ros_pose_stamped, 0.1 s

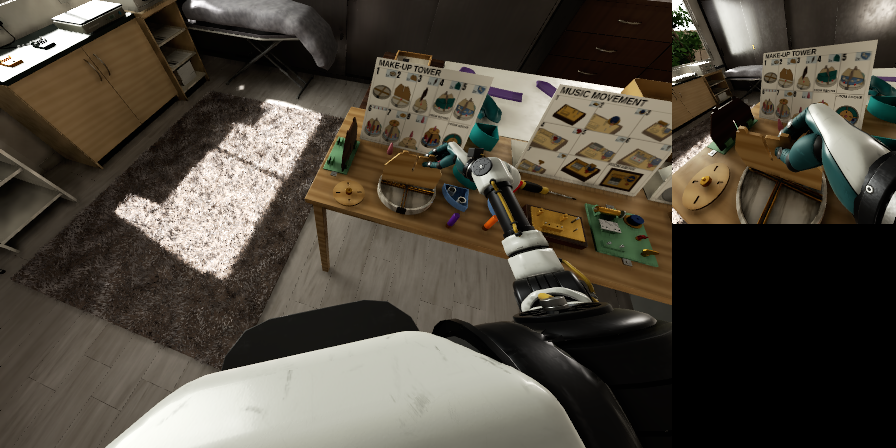R 563 -410 164, 42 63 -65, 90 -40 20, 0, tips 14 38 123, 20 53 126, 4 52 124, -13 50 122, -28 50 109. Base. Head -11 59. Camera 59 -19 721, 51 -10 -86, -19 -98 0
pose: {position: {x: 0.5628, y: -0.4105, z: 0.1639}, orientation: {x: -0.738, y: -0.530, z: -0.391, w: 0.147}}
gripper: {position: 0.0000}
thumb: {thumb_x: 0.0142, thumb_y: 0.0375, thumb_z: 0.1234}
index: {index_x: 0.0204, index_y: 0.0529, index_z: 0.1255}
middle: {middle_x: 0.0040, middle_y: 0.0518, middle_z: 0.1244}
ring: {ring_x: -0.0129, ring_y: 0.0498, ring_z: 0.1215}
little: {little_x: -0.0280, little_y: 0.0500, little_z: 0.1092}
base: {forward: 0.0000, left: 0.0000, turn_left: 0.000}
head: {pan: -0.195, tilt: 1.023}

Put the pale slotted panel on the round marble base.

pose: {position: {x: 0.5624, y: -0.4107, z: 0.1629}, orientation: {x: -0.743, y: -0.524, z: -0.389, w: 0.148}}
thumb: {thumb_x: 0.0150, thumb_y: 0.0676, thumb_z: 0.1084}
index: {index_x: 0.0193, index_y: 0.0308, index_z: 0.1143}
middle: {middle_x: 0.0041, middle_y: 0.0463, middle_z: 0.1218}
ring: {ring_x: -0.0115, ring_y: 0.0448, ring_z: 0.1193}
base: {forward: -0.0002, left: -0.0002, turn_left: 0.000}
